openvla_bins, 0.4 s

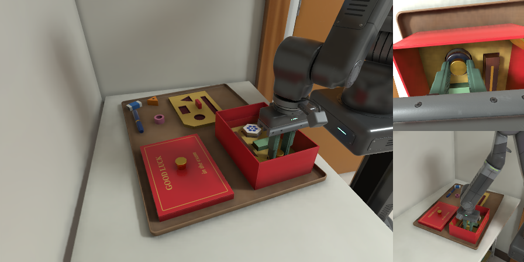R 197 48 585, 2 81 58, -94 21 -26, 25. Base. Camera 433, -2 -82 -58

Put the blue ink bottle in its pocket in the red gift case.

128 130 128 128 128 128 92 128 128 128
